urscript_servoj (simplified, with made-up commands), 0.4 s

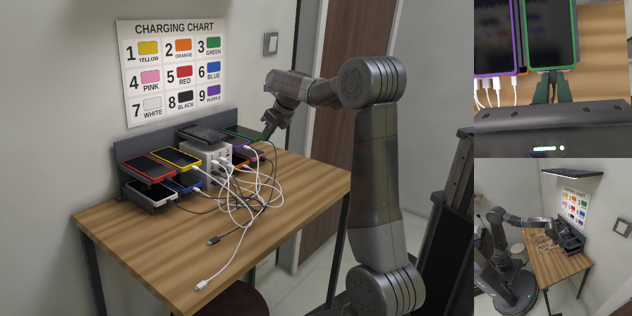R joints 86 26 67 13 62 -28, 78 -596 969, 23 -42 -88, -88 -47 -1, 11. Torso joints 258. Camera 550 413 1384, -31 -86 -41, -94 34 2
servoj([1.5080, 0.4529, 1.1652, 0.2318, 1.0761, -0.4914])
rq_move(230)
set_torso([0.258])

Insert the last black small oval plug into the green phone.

servoj([1.5137, 0.4366, 1.1926, 0.2473, 1.0415, -0.5076])
rq_move(255)
